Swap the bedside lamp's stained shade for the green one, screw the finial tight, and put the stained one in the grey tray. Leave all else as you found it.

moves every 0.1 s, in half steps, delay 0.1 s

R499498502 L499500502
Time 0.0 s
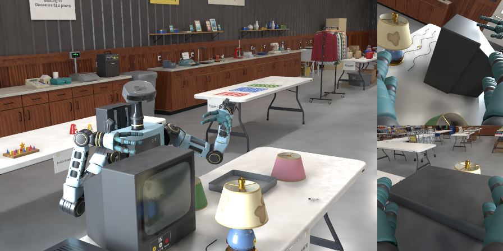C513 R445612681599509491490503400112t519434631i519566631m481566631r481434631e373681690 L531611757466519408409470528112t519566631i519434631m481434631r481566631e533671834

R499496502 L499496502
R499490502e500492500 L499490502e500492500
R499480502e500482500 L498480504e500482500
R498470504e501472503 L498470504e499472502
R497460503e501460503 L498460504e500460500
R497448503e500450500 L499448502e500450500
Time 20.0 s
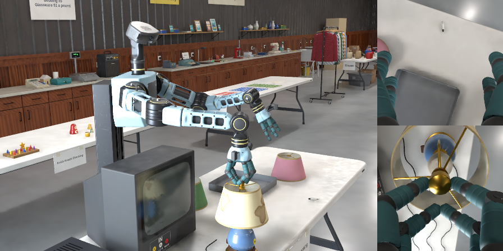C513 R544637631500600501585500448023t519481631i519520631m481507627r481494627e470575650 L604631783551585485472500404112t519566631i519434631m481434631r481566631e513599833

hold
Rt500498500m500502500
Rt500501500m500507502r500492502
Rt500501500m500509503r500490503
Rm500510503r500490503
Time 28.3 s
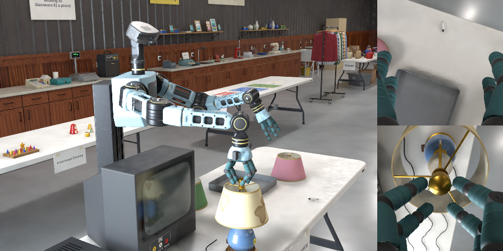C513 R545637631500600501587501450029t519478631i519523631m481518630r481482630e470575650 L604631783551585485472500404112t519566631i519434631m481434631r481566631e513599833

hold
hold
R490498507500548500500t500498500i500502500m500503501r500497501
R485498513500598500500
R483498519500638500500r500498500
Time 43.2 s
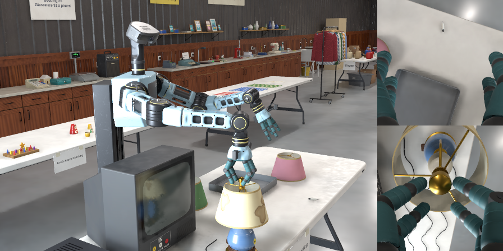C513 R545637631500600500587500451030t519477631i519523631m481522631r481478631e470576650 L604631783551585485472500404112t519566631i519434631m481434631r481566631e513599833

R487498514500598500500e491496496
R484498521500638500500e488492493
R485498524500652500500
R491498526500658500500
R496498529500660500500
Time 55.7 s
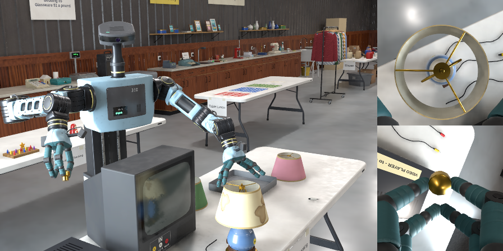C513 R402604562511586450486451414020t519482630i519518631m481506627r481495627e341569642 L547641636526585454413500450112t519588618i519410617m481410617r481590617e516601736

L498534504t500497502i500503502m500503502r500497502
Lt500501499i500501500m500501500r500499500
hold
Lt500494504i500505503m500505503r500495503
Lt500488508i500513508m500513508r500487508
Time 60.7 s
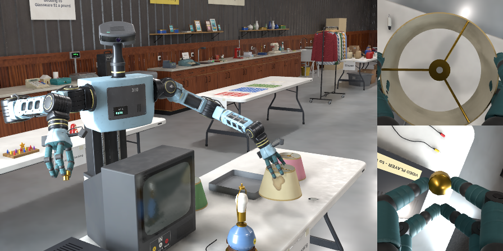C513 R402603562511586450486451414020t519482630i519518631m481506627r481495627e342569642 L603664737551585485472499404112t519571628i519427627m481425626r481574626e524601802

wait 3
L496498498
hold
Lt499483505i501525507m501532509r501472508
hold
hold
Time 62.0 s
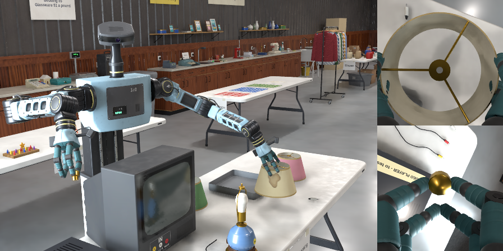C513 R410604566514586451492452413020t519482630i519518631m481506627r481495627e342569643 L597665755552585489479500402112t519571628i519427627m481425626r481574626e517601812

Rt500515495i500475488m500489494 B445493561
B448493557
B457494548
B471496533
B487499515
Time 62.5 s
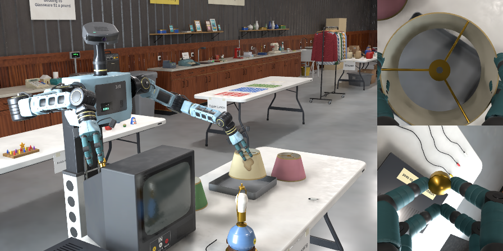C513 R425603589524586454510451413020t519481631i519518631m481506627r481495627e346569648 L571664811553585499499499400112t519571628i519427627m481425626r481574626e482602849

hold
hold
hold
hold
hold
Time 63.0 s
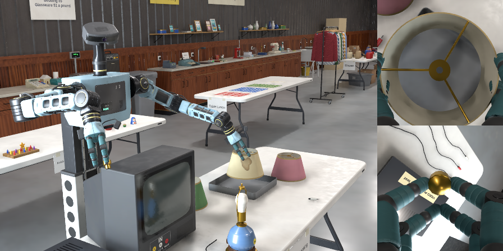C513 R428604589524586455511452413020t519481631i519518631m481506627r481495627e346569649 L571664813553585500500500400112t519571628i519427627m481425626r481574626e477602853

Lt499483506i501524507m501533509r501473508
hold
hold
hold
hold
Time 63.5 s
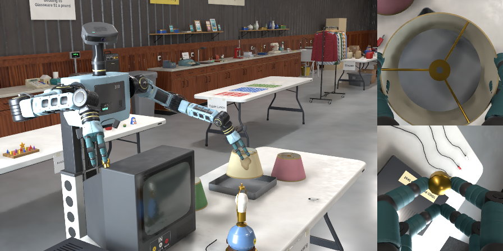C513 R427604589524586455511451413020t519481631i519518631m481506627r481495627e346569649 L570664813553585500500500400112t518571628i519428627m481425626r481574626e477602853

L497496503
hold
hold
L499522502
L499546502
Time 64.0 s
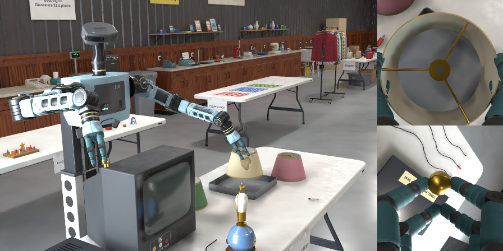C513 R427603589524586455511451413020t519481631i519518631m481506627r481495627e346569649 L570664813553585500500500400112t518571628i519427627m481425626r481574626e477601853

L499574502
L497588501
L497582501
L496568500
L497550501
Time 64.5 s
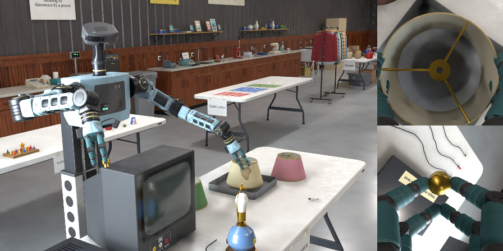C513 R427603589524586455511451413020t519481631i519518631m481506627r481495627e346569649 L570679813553585500500500400112t518571628i519427627m481425626r481574626e477607848

L497536501
hold
L497510501
Lm500534509
hold
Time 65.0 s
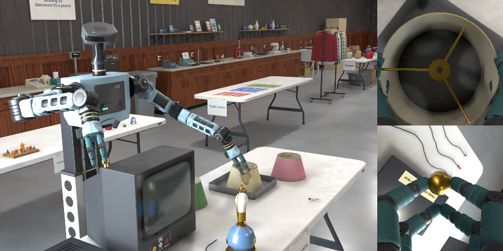C513 R427603589524586455511451413020t519481631i519518631m481506627r481495627e346569649 L570684813553585500500500400112t518571628i519427627m481425626r481574626e477610845

L497504501
hold
L499500502
hold
hold
hold
L499498502500500500500
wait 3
L497500501t500488504i500516505m500524508r500481506
L497502501t500497501i500504502m500507503r500495502
Lt500501499i500499499m500499499r500501499
L497502501t500503498i500497498m500497498r500503498
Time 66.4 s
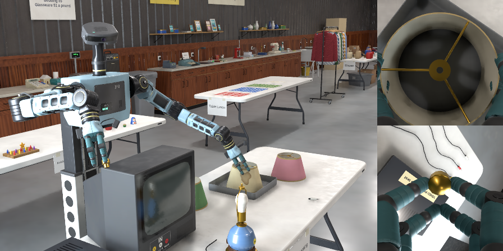C513 R427603589524586455511451413020t519481631i519518631m481506627r481495627e346569649 L570684813553585500500500400112t519572627i519427626m481425625r481575625e477610845

L497502501t500506496i500495497m500495497r500505497
Lt500522485i500479486m500481487r500520487
L497500501i500480486m500483488r500518488
Lt500514491i500486490m500487491r500513491
hold
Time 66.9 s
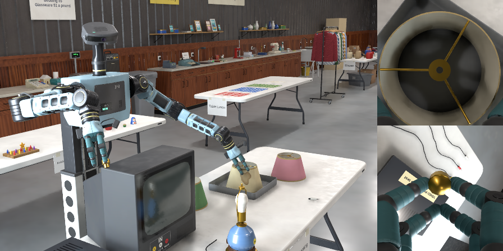C513 R427603589524586455511451413020t519481631i519518631m481506627r481495627e346569649 L570685813553585500500500400112t519588617i519410617m481410616r481590616e477610845

Lm500498498
hold
hold
L497490501
L493464497
L482436490498504499500
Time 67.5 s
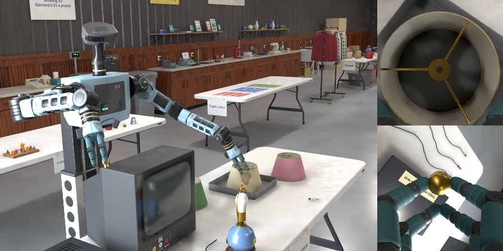C513 R427603589524586455511451413020t519481631i519518631m481506627r481495627e346569649 L570685813553585500500500400112t519594613i519407614m481407614r481595613e477610845

L459418478500514500500
L431414459501530503500
L401432437503544503500
L380454421502554505500
L366476413502558505500
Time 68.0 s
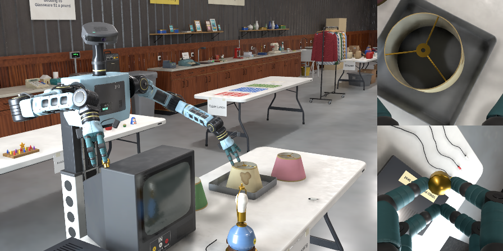C513 R427603589524586455511451413020t519481631i519518631m481506627r481495627e346569649 L559669806552585493484501401112t519594613i519407614m481407614r481595613e475601856

L359486408501560507500
L357492409501560507500
L357494407501560507500
L358494409501560507500
L358494409501560507500
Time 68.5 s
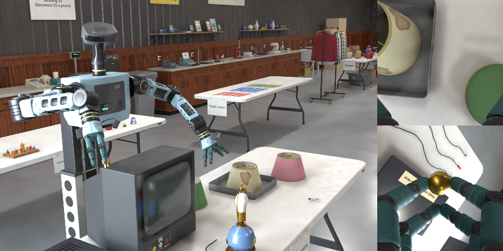C513 R427604589524586455511451413020t519481631i519518631m481506627r481495627e346569649 L531667787543587475446502416112t519594613i519407614m481407614r481595613e473592863

L358492409501560507500
L361492408502558505500
L370494412502556505500
L387498424500550504500
L415510445500536504500
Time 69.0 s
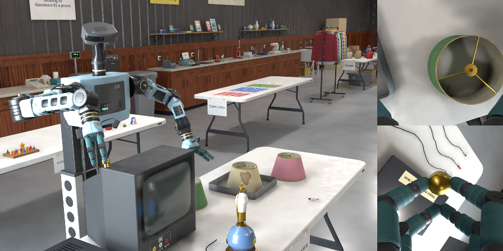C513 R427603589524586455511451413020t519481631i519518631m481506627r481495627e346569649 L506666770529589464420502440112t519594613i519407614m481407614r481595613e472596861

L445522465499524502500
L472520483499512502500
hold
hold
hold
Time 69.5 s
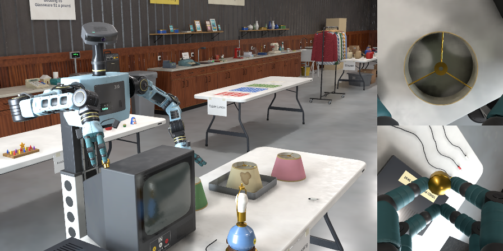C513 R427604589524586455511451413020t519481631i519518631m481506627r481495627e346569649 L495669762521589459411500455112t519594613i519407614m481407614r481595613e471603858

hold
L499500502
hold
L498516504
L496538505t500499501i500501501m500501500r500499501
Rt500516494i500476489 L496560505t500494504i500506504m500505504r500494504
L496572505
L497570503
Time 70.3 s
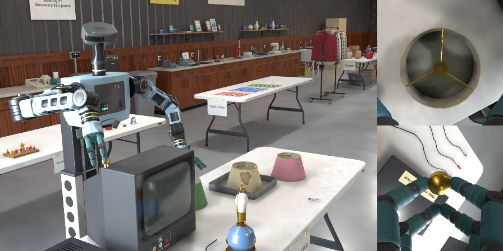C513 R427604589524586455511451413020t519481631i519518631m481506627r481495627e346569649 L494674762520589459411500455112t519593615i519408615m481410616r481593614e470605857

L497560503t500499500i500502501m500502501r500499501
L498542504t500496503i500507505m500508505r500494505
Lt500499500i500499500m500501500r500499501
Lt500501500m500499499r500499500
L499502502t500499500i500499499m500500499r500502498
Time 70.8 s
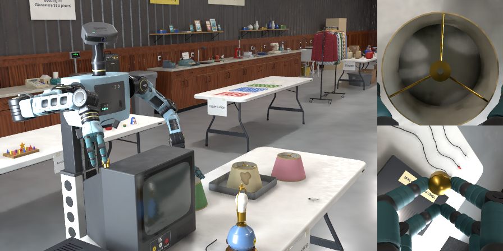C513 R427604589524586455511451413020t519481630i519518631m481506627r481495627e346569649 L494685762520589459411500455112t519586619i519416621m481416620r481586620e467610855

Lt500488508i500510506m500512508r500490506
Lt500488507r500488507
Lt500489507i500510506m500511507r500489507
Lt500493504i500509505m500507504r500492505
Lt501500500i500507504m500501500r500499500
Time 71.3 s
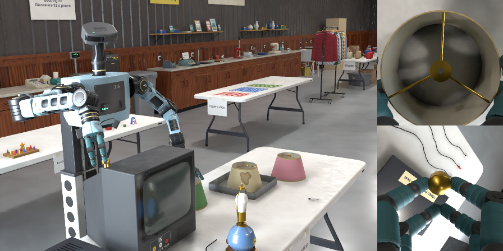C513 R427604589524586455511451413020t519481630i519518631m481506627r481495627e346569649 L494685762520589459411500455112t519576625i519422624m481424625r481579624e467610855

Lt500501499i500506503
Lt500494503i500506503m500509504r500492504
Lt499486506i500516506m500519508r500480508
Lt500479508i500526508m500529509r500470510
Lt500480507i500528508m500531509r500470509
Lt500481506
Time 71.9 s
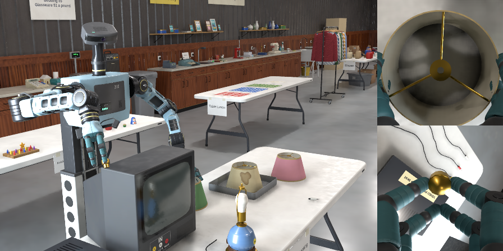C513 R426603589524586455511451413020t519481630i519518631m481506627r481495627e346569649 L494685762520589459411500455112t519572627i519428627m481426627r481574626e467610855

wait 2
L499496502
L499490502
L502478501
L503458497
L515426485500496500500
L530396472500494500500
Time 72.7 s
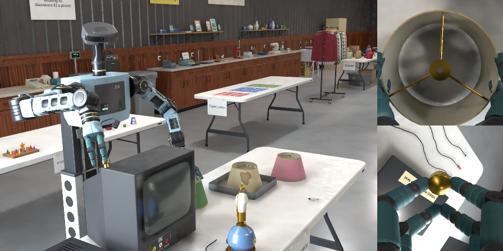C513 R427604589524586455511451413020t519481630i519518631m481506627r481495627e346569649 L494682762521589459411500455112t519572628i519428627m481426627r481573627e468609856

L550376452500490500500
L565370437500488500500
L577372424500486500500e544528419
L582374418498484499500
L583374414498482499500
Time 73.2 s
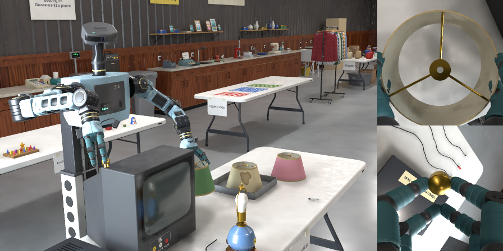C513 R427603589524586455511451413020t519481630i519518631m481506627r481495627e346569649 L503662754523589461414500450112t519572628i519428627m481426627r481573627e475609849

L584374412498482499500
L584376412500482500500
L585376415500484500500
L585376415499484497500
L584376417499484497500m500532509r500473508
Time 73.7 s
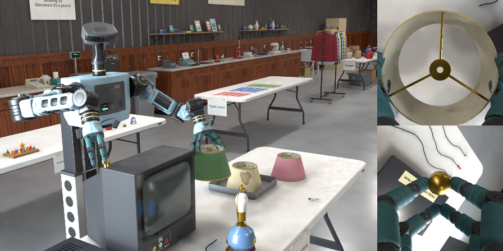C513 R427604589524586455511451413020t519481630i519518631m481506627r481495627e346569649 L522635734527589464421500439112t519571628i519428627m481426627r481573627e486610824

L581380420499484497500e535432371
L574390426499484497500
L558412442499486497500
L541438461
L521464481
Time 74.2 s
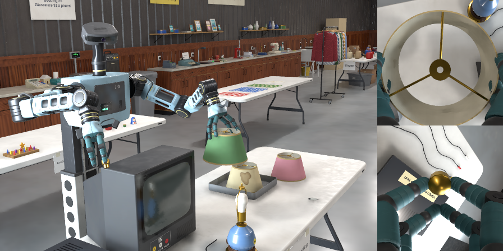C513 R427604589524586455511451413020t519481630i519518631m481506627r481495627e346569649 L538612718531590468428500431112t519572628i519428627m481426627r481573627e494596799

L511484494
hold
L501498503498498499500
hold
hold
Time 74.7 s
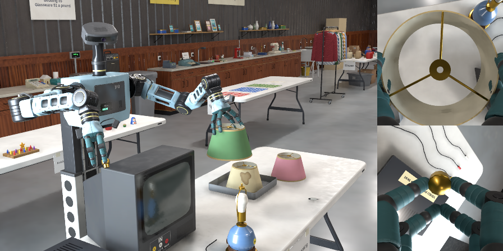C513 R427603589524586455511451413020t519481630i519518631m481506627r481495627e346569649 L542608715532589468429500429112t519572628i519428627m481426627r481573627e494592795

L498500504
B503500496
B511501487
B523502475
B533502463
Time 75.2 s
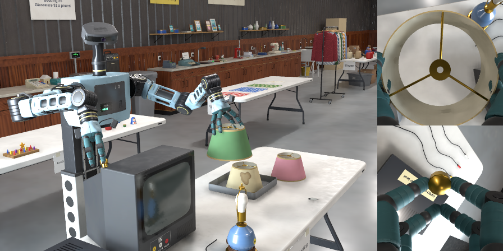C513 R424603588524586454509451413020t519481630i519518631m481506627r481495627e346569649 L541607712532589467429500430112t519571628i519428627m481426627r481573627e496592793

B541502455
B545502450
B546502448
B544502450
B538502456
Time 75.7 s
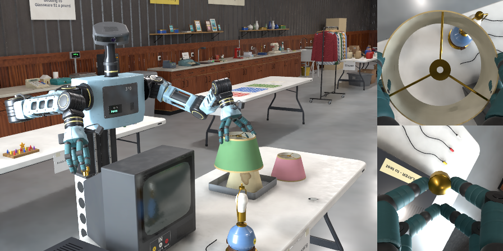C513 R412604571516586451495452413020t519481630i519518631m481506627r481495627e343569645 L548609674526589463418500443112t519572628i519428627m481426627r481573627e515592762

B530502465
B520502477
B510501490
hold
hold
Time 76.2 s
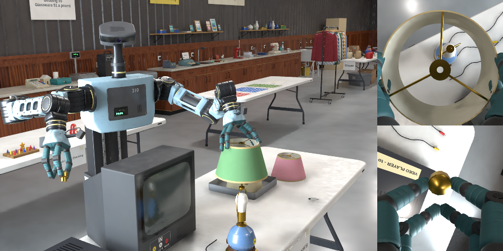C513 R401604561510586450485452414020t519481630i519518631m481506627r481495627e340569643 L547608649522589460412500452112t519572628i519428627m481426627r481573627e525593740

hold
Lt499482506m501533509r501474508
hold
hold
hold
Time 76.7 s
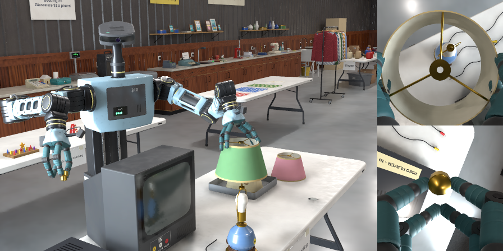C513 R401604562510586450485451414020t519481630i519518631m481506627r481495627e341569643 L547608650522589460412500452112t519572628i519428627m481427627r481573627e525592740

hold
hold
hold
hold
L498508475
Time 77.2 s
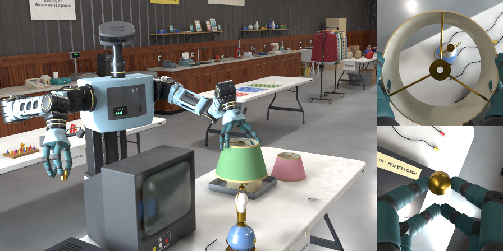C513 R401603562510586450485451414020t519481630i519518631m481506627r481495627e341569643 L547608650522589460412500452112t519572628i519428627m481427627r481573627e525592740

L497518448
L495540432
L493562431
L494594449
L497616472
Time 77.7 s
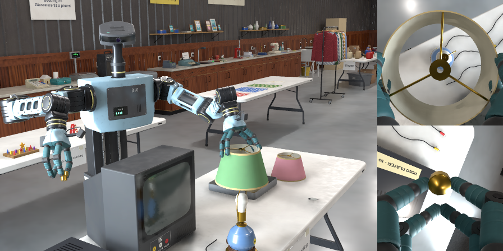C513 R401604562510586450485451414020t519481630i519518631m481506627r481495627e341569643 L547614640521589461412500452112t518572628i519428628m481427627r481573627e521590733

L500624491t499481506i501527507m501533509r501474508
L501618503
L500598504e481538503
L498576504
L498548504
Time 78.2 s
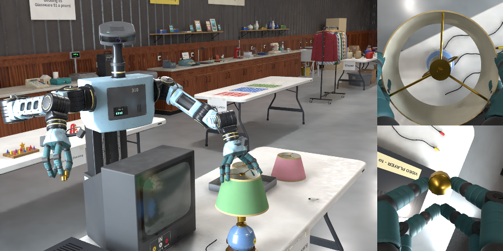C513 R401603562510586450485451414020t519481630i519518631m481506627r481495627e341569643 L547636636522589460412500452112t518572628i519428627m481427627r481573627e517597732

hold
hold
hold
hold
hold
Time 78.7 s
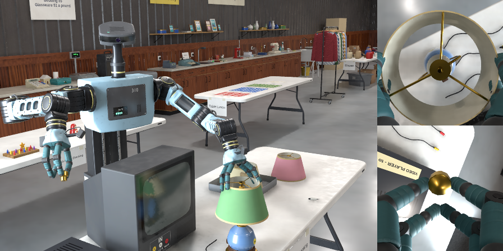C513 R401604562510586450485451414020t519481630i519518631m481506627r481495627e341569643 L546643636522589460412500452112t518572628i519428627m481427627r481573627e515600732

hold
hold
L499498506
hold
L501498507
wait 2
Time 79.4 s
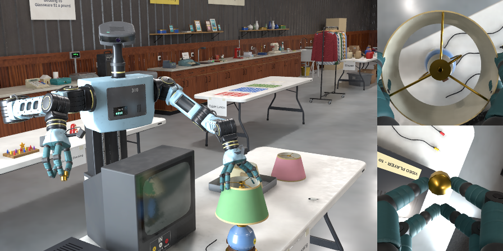C513 R401604562510586450485451414020t519481630i519518631m481506627r481495627e341569643 L547643636522589460412500452112t518572628i519428627m481427627r481573627e516600733

hold
L498500504
L498504504
L498508505
L498510505
L498512504
L500512504t500481506i501526507m501534509
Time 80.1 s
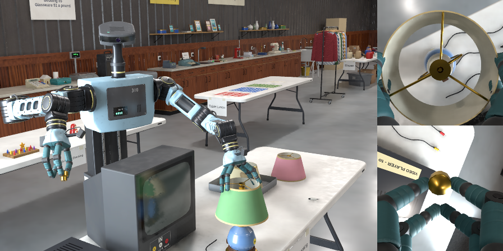C513 R401604562510586450485451414020t519481630i519518631m481506627r481495627e341569643 L546644636522589460412500452112t518572628i519428627m481427627r481573627e516600733

L500512504
L500512504
L500508504
hold
L500498504
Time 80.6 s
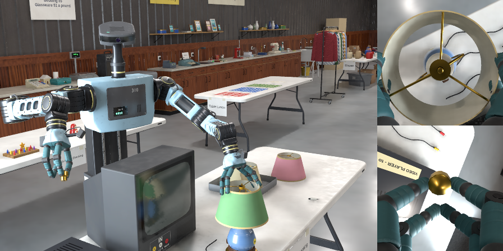C513 R401604562510586450485451414020t519481630i519518631m481506627r481495627e341569643 L546647636522589460412500452112t519572628i519428627m481427627r481573627e515601733

hold
hold
Ri500476490
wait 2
Lt499485505i500520506m500527508r500480507
L498496504t500494502i500507503m500510504r500493503
Lt500501499i500499499m500499499r500501499
R500500504502498501500 L498492504t500503498i500497498m500497498r500503498
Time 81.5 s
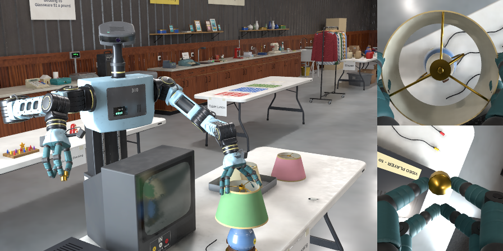C513 R401604562510586450485451414020t519482630i519518631m481506627r481495627e341569643 L546647636522589460412500452112t519572627i519427627m481426627r481574626e515601733

R499508508511492505500 L500474504t500504497i500495497m500495497r500504497
R494520513522484510500 L500454504t500517489i500483489m500483489r500517489
R493536516537474516500 L500428504t500520487i500480487m500481487r500518488
R493550521550466520500 L499414502i500484489m500485489
R492556523556462522500 L501416503t500507495m500493494
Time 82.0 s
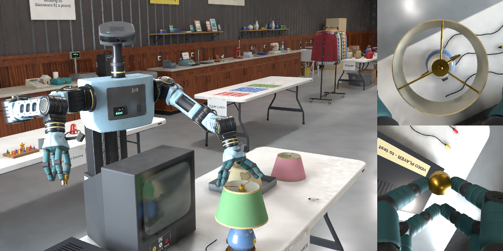C513 R400608563509592463497463407020t519482630i519518631m481506627r481495627e343569641 L546639637522589460412500452112t519590616i519410617m481409616r481590616e516599733

R494554524556460522500 L501430503
R495544522547466518500 L500456504
R496532520536474513500 L500476504
R496518514520484509500
R498508510
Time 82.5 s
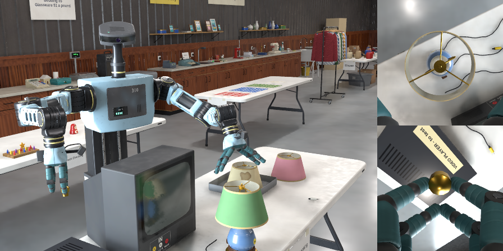C513 R399618568502600497522497403020t519482630i519518631m481506627r481495627e357570635 L546628636522589460412500452112t519594613i519406613m481406613r481593614e518595732

hold
hold
hold
hold
B500501503
B500502510
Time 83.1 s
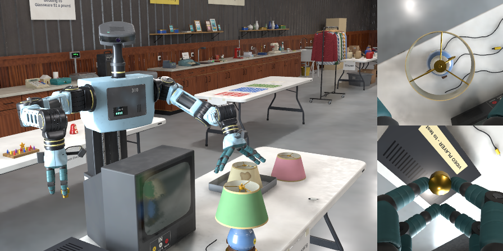C513 R398619568500600500524500403020t519482630i519518631m481506627r481495627e359570635 L546628636522589460412500452112t519594613i519406613m481406613r481593614e518594732

B500505522
B501508534
B501511544
B500513554
B500515562
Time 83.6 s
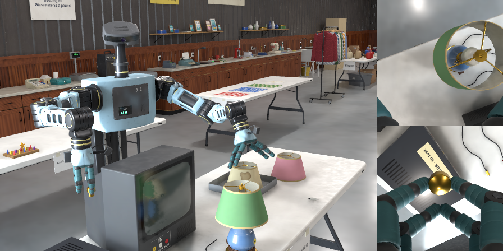C513 R423619570500600500535500406020t519482630i519518631m481506627r481495627e373570632 L562628655526589463418500442112t519594613i519406613m481406613r481593614e522594744

B500516569
B500517574
B500518578
B500519579
B500519579
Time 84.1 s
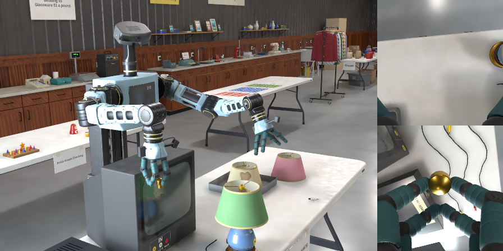C513 R472619583500600500557500418020t519482630i519518631m481506627r481495627e412570632 L587628698534589470435500424112t519594613i519406613m481406613r481593614e527594779

R498496505500500500500 B500518577
B501517573
L495498502 B501516567
B500514559
B500512551
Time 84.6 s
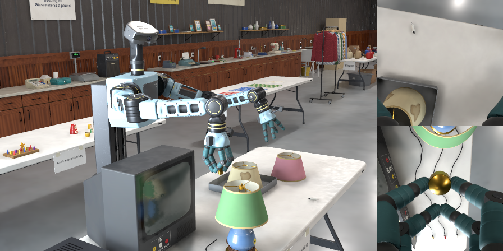C513 R527619615500600500578500438020t519482630i519518631m481506627r481495627e452570642 L602628759542589482460500408112t519594613i519406613m481406613r481593614e522594815

B500509541
B500507530
B500504518
hold
hold
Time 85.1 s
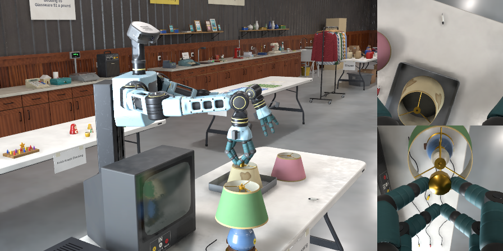C513 R545619632500600500585500448020t519482630i519518631m481506627r481495627e470570651 L603628784544589487471500404112t519594613i519406613m481406613r481593614e516594832

hold
hold
hold
hold
hold
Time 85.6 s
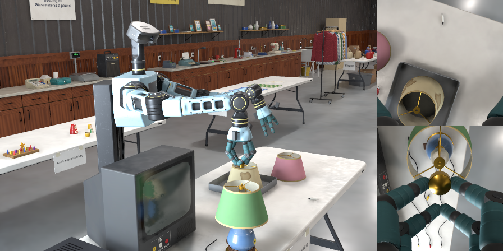C513 R545619631500600500585500448020t519482630i519518631m481506627r481495627e470570651 L603628783544589487471500404112t519594613i519406613m481406613r481593614e516594832

hold
R497502503
R497522503
R497544503
R495562502500498500500
